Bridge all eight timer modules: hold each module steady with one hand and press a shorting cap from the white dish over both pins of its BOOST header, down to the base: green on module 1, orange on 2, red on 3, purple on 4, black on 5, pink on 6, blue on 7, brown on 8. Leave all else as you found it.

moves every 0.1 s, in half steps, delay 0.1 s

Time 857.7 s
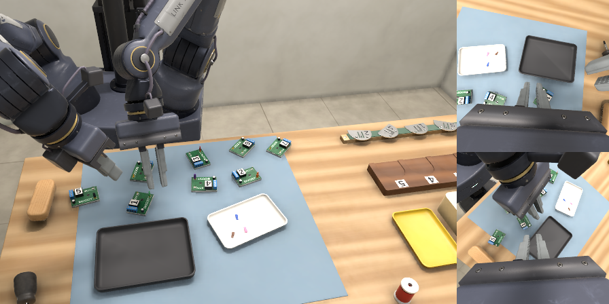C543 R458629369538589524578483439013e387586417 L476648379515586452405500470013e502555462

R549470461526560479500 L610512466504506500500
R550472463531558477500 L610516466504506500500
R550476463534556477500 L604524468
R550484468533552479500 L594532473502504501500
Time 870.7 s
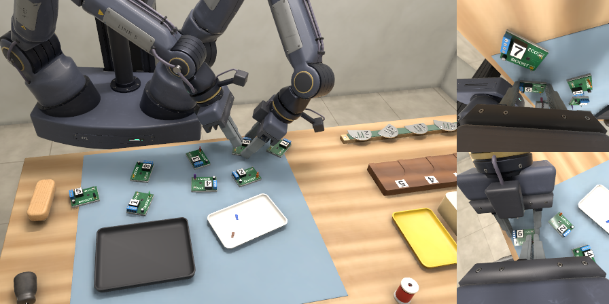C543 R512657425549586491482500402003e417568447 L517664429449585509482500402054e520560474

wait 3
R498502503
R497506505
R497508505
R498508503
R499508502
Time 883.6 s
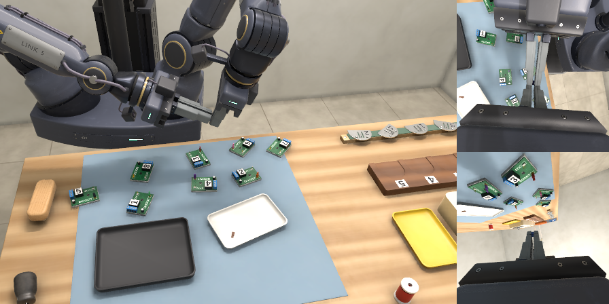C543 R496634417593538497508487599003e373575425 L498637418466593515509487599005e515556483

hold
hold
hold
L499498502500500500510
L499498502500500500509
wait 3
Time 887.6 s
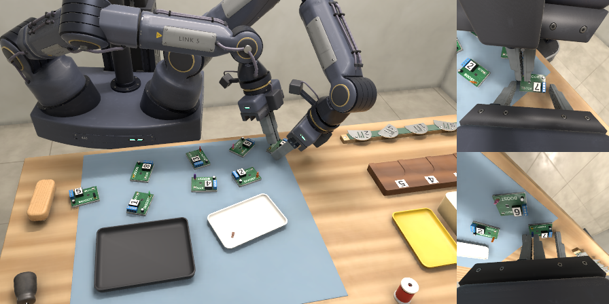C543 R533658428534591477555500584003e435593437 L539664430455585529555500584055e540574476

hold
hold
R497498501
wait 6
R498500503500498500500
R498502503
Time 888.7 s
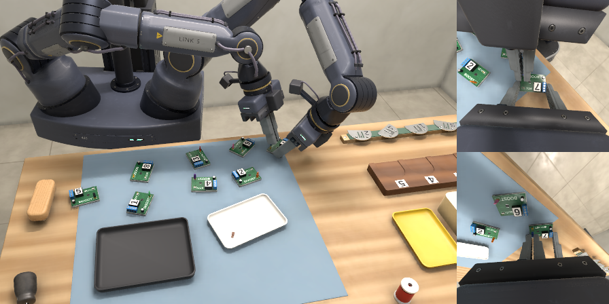C543 R533658428534591477555500584003e435593437 L539664430455585529555500584054e540574476

R498504503
R499506502
R497510501
R497510501
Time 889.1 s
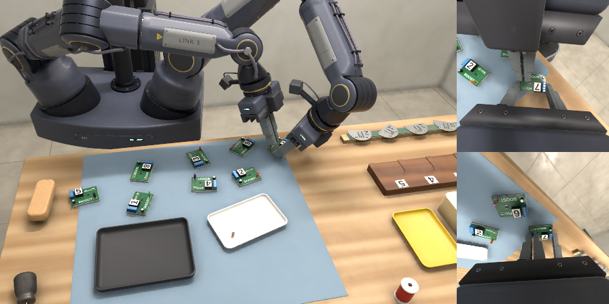C543 R533659428534591478554500584003e435593437 L539664430456585529555500584054e540574476

R499510502
R499510502
hold
hold
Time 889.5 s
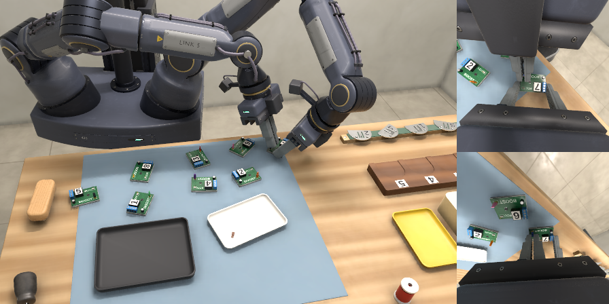C543 R533660428535591478554500584003e435594437 L539664430456585529555500584054e540574476

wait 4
R499504502500500500510 L497498501500500500512
hold
hold
hold
R499504502 L499498502
hold
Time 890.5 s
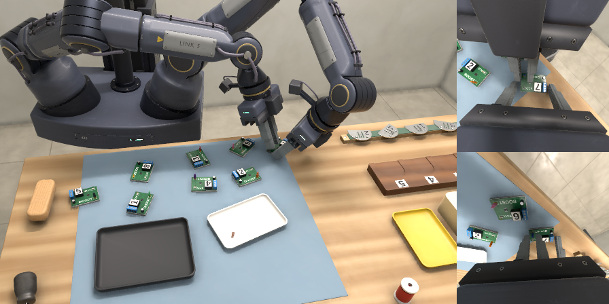C543 R533661428534591478554500584013e435594437 L539664429456585529555500584066e540574475

hold
hold
R496482502 L500482500
R493466503501500498500 L501464498501498498500
R489458502506508494500 L497448486507486490500
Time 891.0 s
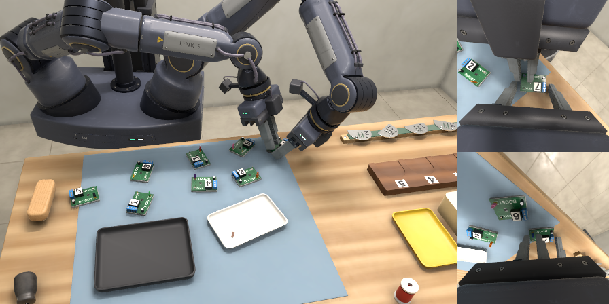C543 R533660428534591478554500584013e435593437 L539663429455585529554500584066e539574476

R484460499511518490500 L492442471516470479460
R477464495513524487500e466480483 L481448449521458471460
R470466490517528485500 L470458433523448465460
R465470487520530484500 L464474427524444463500
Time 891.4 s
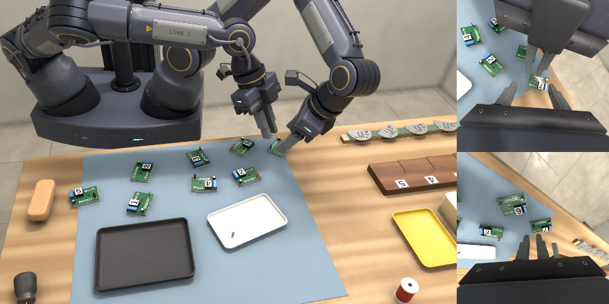C543 R530652427538590480563490577013e429589435 L537651422462588529535485592066e534570473

R462474485520530484500 L461484424522442462461
R460478484520530484500 L457490422518442462500
R457478482523532484500 L455496418516440460500
R454480479525532483500 L457502420513438461500
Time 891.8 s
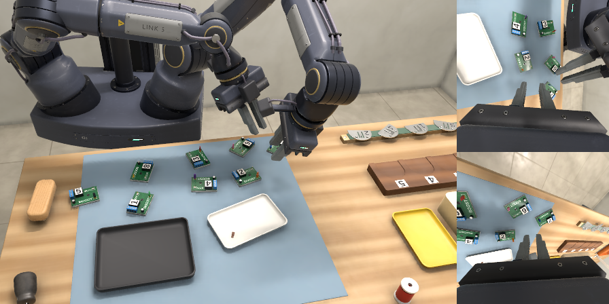C543 R521645423546587484578469555013e415582429 L528647403476592530480465592026e530572458

R450482477527534484500 L455506418512436460500
R446482477530536484500 L454512420510436459500
R443482475533538483500 L452518419507434459500e464532419
R437484469538542482500 L455524423503436459500e459534423
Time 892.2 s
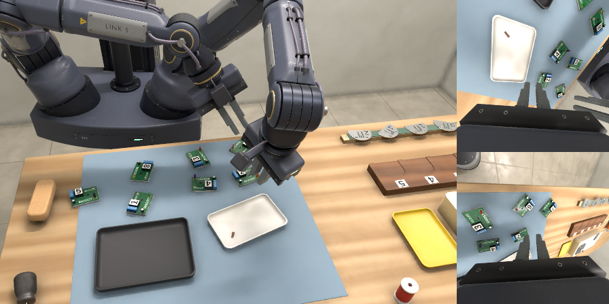C543 R511642418552584489583452528013e403579426 L520649387488594531436469571013e525575445

R429484466544546481500 L457532427501436458500
R427486465544544481500 L466536442500446464500
R435488468542540482500 L477536461499456473500
R451492476532530487500 L489528481498472484500
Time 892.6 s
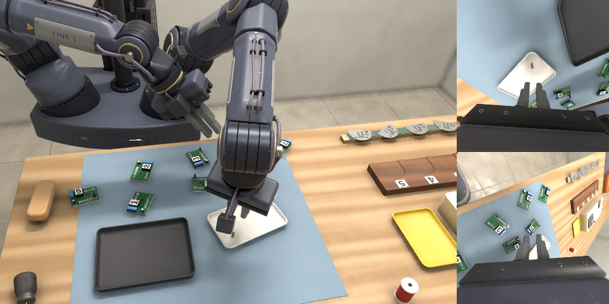C543 R497639410562579495577438483013e384577423 L511656371502595531406491533013e515583429

R468494487522520493500 L494518494498486492500
R484496495 L497508501498494496500
R494498501503502499500
R499500502
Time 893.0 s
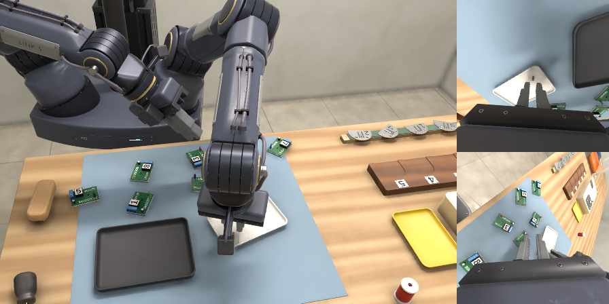C543 R489638406566575498568439460013e375578422 L509661368506595531402500519013e513585426

hold
hold
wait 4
L499508502
L499518502500498500487
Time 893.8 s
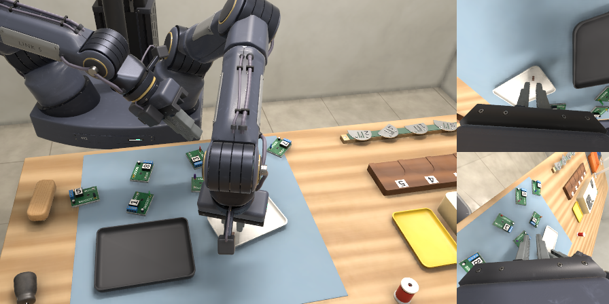C543 R489638406566575498568439460013e375578422 L509661368506595531402500519013e513585426

L499518502
L499510502
hold
hold
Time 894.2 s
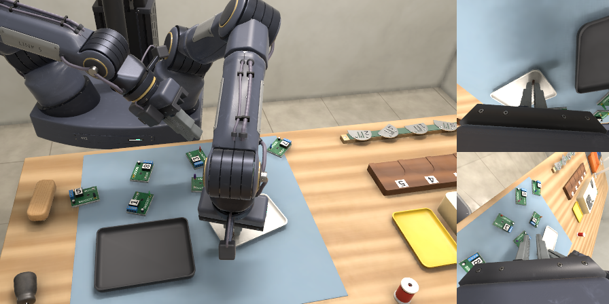C543 R489638406566575498568439460013e375578422 L509664368505595531402500518004e513586425

hold
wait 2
L499490502
R497498501503502499500 L497476505500504500500
R488498497515512495500 L486456510499516513500
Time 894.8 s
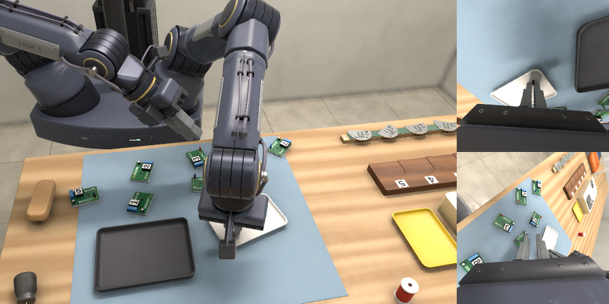C543 R489638406566575499568439460013e375578422 L509663368505595531402500519004e513586425

R476498489528524490500 L471444519498532529500
R460500477545534486500 L450448532495546544500
R445502467556542484500 L431460544490558556500
R440504464562544485500 L422474547484562558500
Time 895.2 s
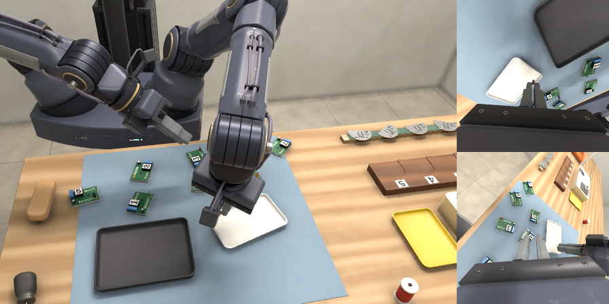C543 R483638402572569503553448433013e369580421 L501652373490595528414477545004e516581431

R441504462565544485500 L420482550479560558500
R446508462566540486500 L421490549476558556500e545500541
R452510464565538488500 L422494547471558555500
R466514468563534488500 L430498545469554551500
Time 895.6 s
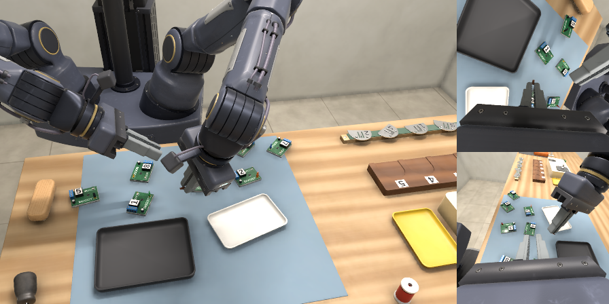C543 R471640394581558510521486403013e354588419 L484649383462589524458461582004e525577442

R482516476558528492500 L442498538470544547500
R499518487544520495500 L460500524475532534500
R512516496527512496500 L480500513483520522500
R511510502511504498500 L491498506492510512500
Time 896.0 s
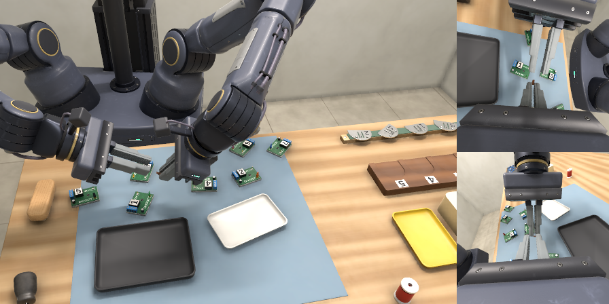C543 R469644389587548514502525403013e350598415 L473649390442579520497473596004e533580449

R503502502503500499500
hold
L499500502
hold
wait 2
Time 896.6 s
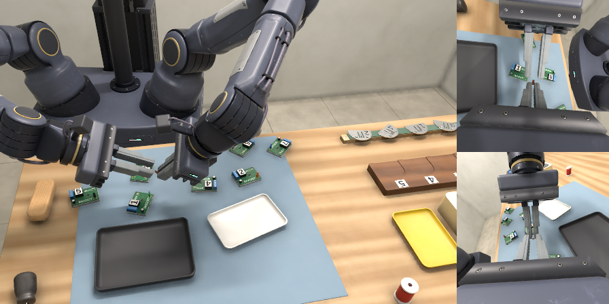C543 R469645389587548515502526404013e350598415 L473649390441578521498473596004e534580449

L501500503
hold
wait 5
R509502504
R518508505500502500487
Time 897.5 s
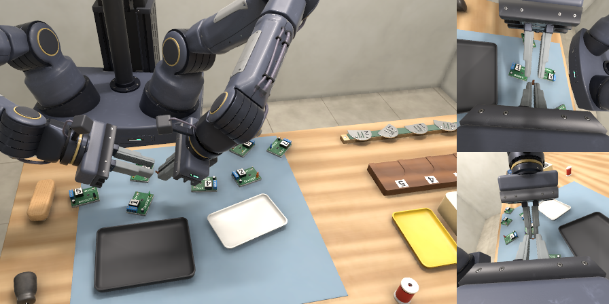C543 R469644389587548515502526404013e350598415 L473650390441578521498473596004e534580449

R514506504
R505502503
hold
hold
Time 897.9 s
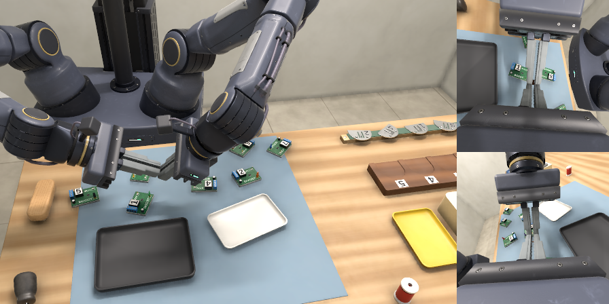C543 R472646389587548514501526404003e352599414 L473650390441578521498473596004e534580449

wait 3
L496498502500500500510
L496498502500500500509
hold
L499498502
R494498501 L504494500500500500540
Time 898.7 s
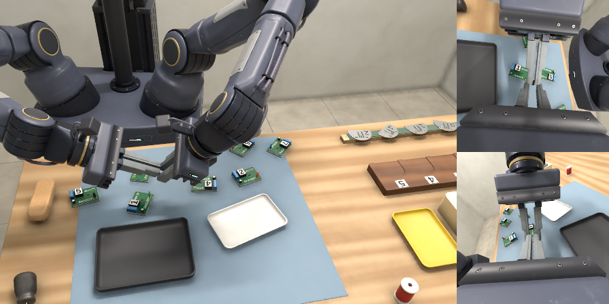C543 R472646389587548514501526404003e353599414 L473650390441578521498473596014e534580449

R486492500 L508488498500500500540
R469486504497500508500 L507482504496502500540
R449482512492500523500 L502478516489504498540
R440486530484502542500 L487488535481508497532
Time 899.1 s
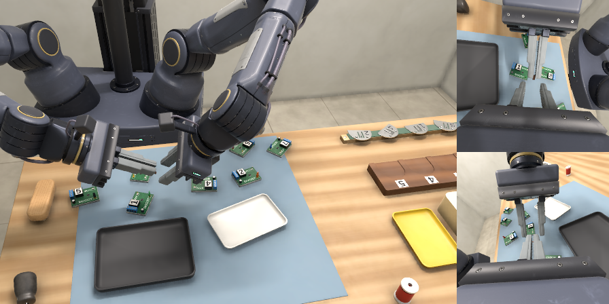C543 R467644390585552513500525403003e350591419 L475647391442579520499475597045e533578452

R440498549479502558500 L466508556474512495500
R448514554478502564500e554390583 L450528566473512494500
R462530547479502558500e563422560 L446544561477510495500
R479538532483502544500e561454535 L456548543483508496500
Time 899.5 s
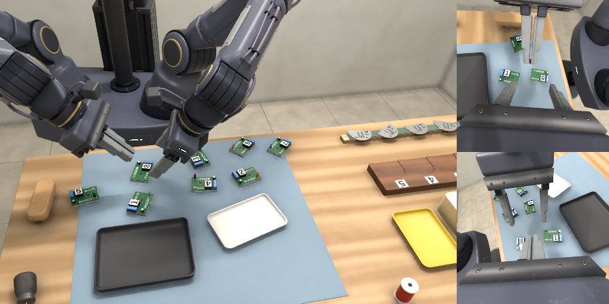C543 R457644398561579504492510401003e356572432 L468649401445583510506491599069e531572460

R494534517490502527500 L470538524489506498500
R500524507496500514500 L486522510494504498500
L494508506
L498502503
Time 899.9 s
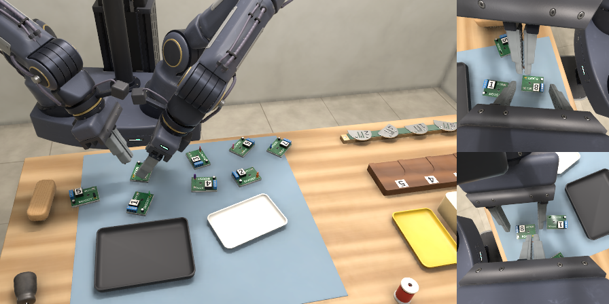C543 R454652402541591496490500401003e366566437 L461658406448585505510500599069e530571461

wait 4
L499498502
hold
hold
L500506500
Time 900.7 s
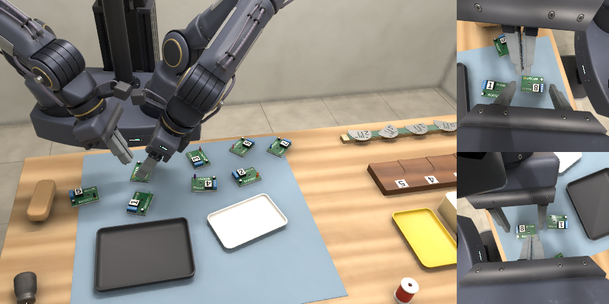C543 R454652402541591496490500400003e367566436 L461658407448585505510500599069e531571461

R501502503 L502516501500498500500
R509516501 L501522503
R514528500 L499524502500500500474
R513524499 L499518502
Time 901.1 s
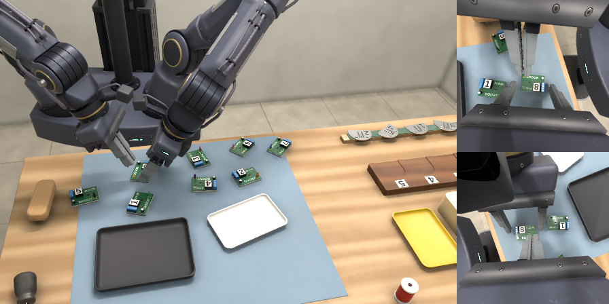C543 R456655402541591496490500400003e369567434 L462662406447585505510500600069e532573458

R507516500 L499510502
hold
hold
hold
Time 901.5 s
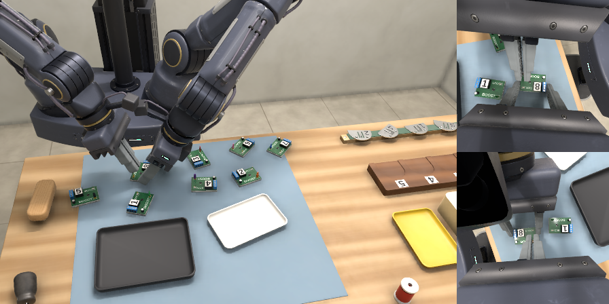C543 R457657402541591496490500400003e370568433 L462664406447585505510500599054e532574457

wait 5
R499502502
R501504503499502497500
R501506503
R498508503
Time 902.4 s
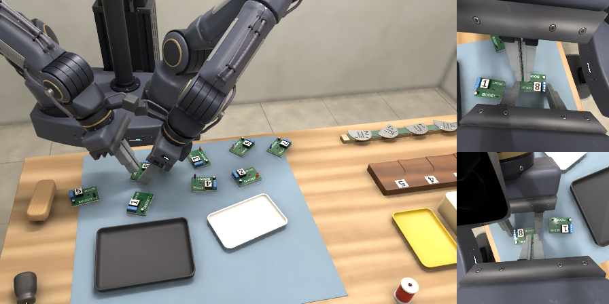C543 R458658402542591495489500401003e370568433 L462664406447585505510500600054e532574457

R499510502
R499510502
R499510502
R499510502
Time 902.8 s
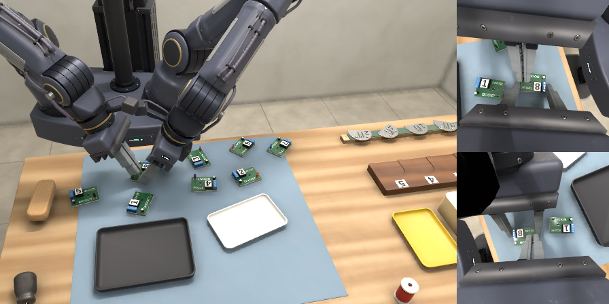C543 R458660402542591495489500401003e370568433 L462664406448585505510500600054e532574457

hold
hold
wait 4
R499506502502500501510 L499498502500500500512
hold
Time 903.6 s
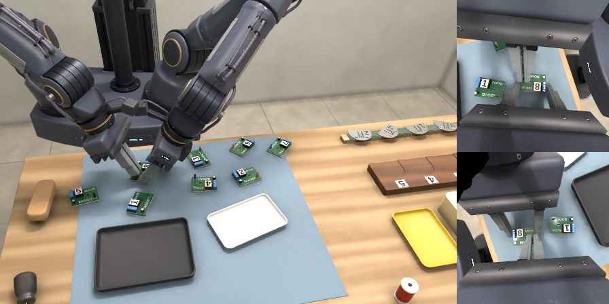C543 R458660402542591496489500401003e370569432 L462664406448585505510500600054e532574457

hold
hold
hold
hold
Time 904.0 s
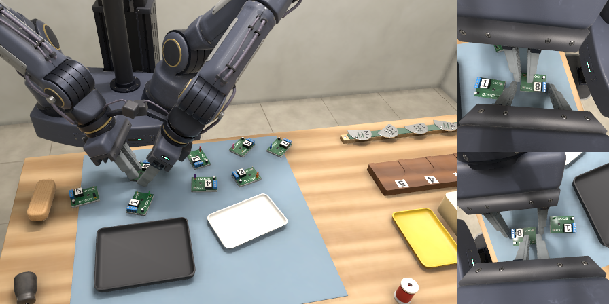C543 R458661402542591496489501401013e371569432 L462664406448585505510500600066e532574457

hold
hold
R496482502 L501484503
R495464504 L503464502
R490446512499500502500 L505444503498500492500
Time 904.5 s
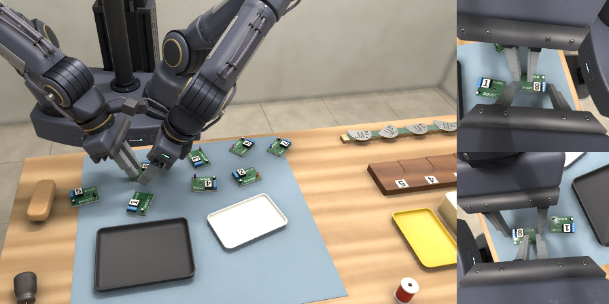C543 R457657402542591496489500401013e370568433 L462660406448585505510500600066e531572460

R486434522500500504540 L508430505498500484500
R480428535501500506540 L513426509497500479500
R476432541501500506540 L517428511498500477500
R479450536501500506540 L513446509499500480500
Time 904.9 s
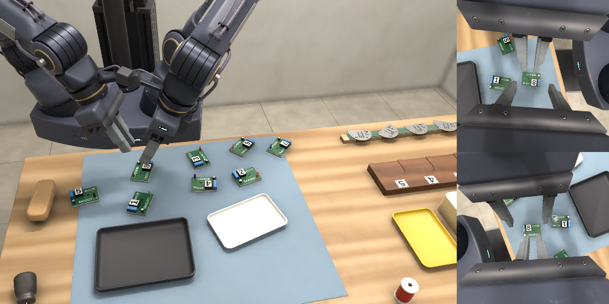C543 R453643409538592496489500401017e365561444 L465645408460592503510500600066e522562470

R486468525500500504540 L510466507499500483500
R492486512501498503534 L505484503
hold
R499500502500500500500
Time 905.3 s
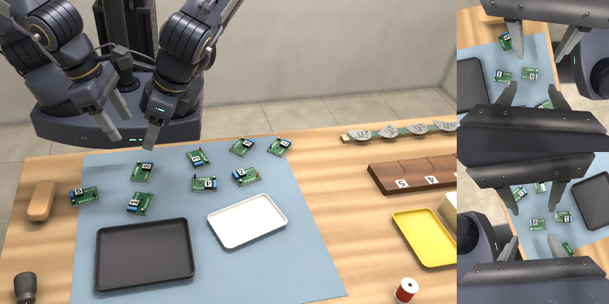C543 R451639412536593496490500401065e363560447 L466641409467594503509500600066e520560473

hold
R499498502
hold
hold
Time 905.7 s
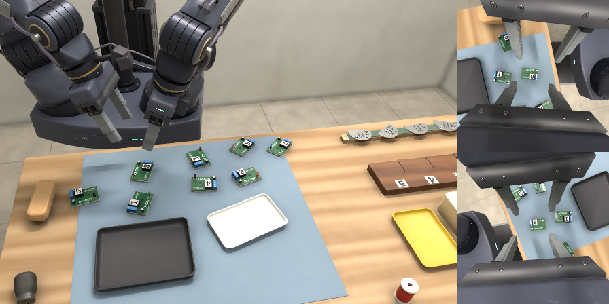C543 R451639412536593496490500401065e363560447 L466641409467594503510500600066e520560473

hold
hold
hold
hold
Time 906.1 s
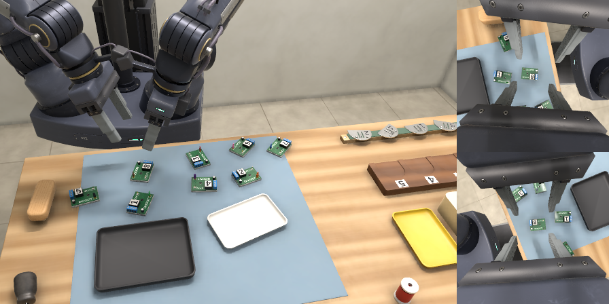C543 R451639412536593496490500401065e363560447 L466641409467594503510500600066e520560473

hold
hold
hold
hold
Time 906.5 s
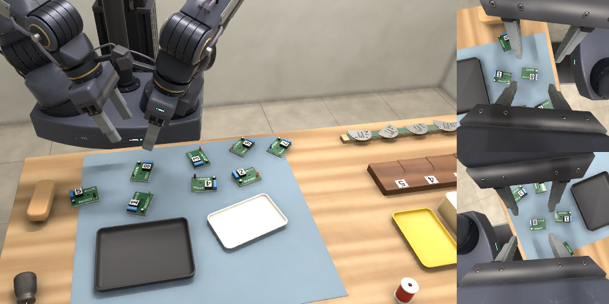C543 R451639412536593496490500401065e363560447 L466641409467594503510500600066e520560473

done
